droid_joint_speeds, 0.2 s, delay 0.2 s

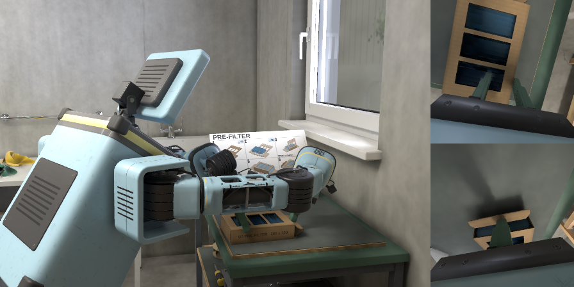R joints 123 34 -83 63 104 -104 -118, 596 -253 819, -31 19 -93, -51 -86 -1, 0. L joints 120 -15 -82 89 -115 94 69, 422 -196 827, 30 -16 -94, -52 -86 -2, 46. Torso joints 269. Base. Camera -443 -1020 1294, 66 73 -17, 74 -68 -1

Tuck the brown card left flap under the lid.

[0.00, 0.00, 0.00, 0.00, 0.00, 0.00, 0.00, 1.00, 0.00, 0.00, 0.00, 0.00, 0.00, 0.00, 0.00, 0.62, 0.000, 0.000, 0.000, 0.00]
